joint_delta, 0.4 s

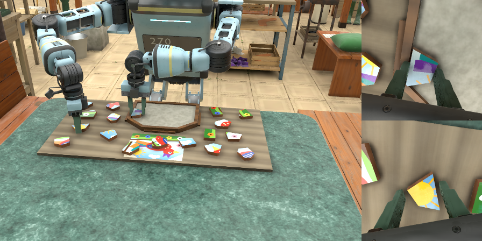R joints 113 48 -102 90 87 -74 112, 548 -302 34, 0 1 -100, -94 -35 0, 55. L joints 105 -3 -93 86 78 -86 -91, 423 -101 46, 0 0 -100, 1 100 0, 39. Torso joints 393. Base. Camera 1633 176 716, -86 -7 -50, -10 100 2

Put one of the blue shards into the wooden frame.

R500500500500500500500460 L500500500500500500500537
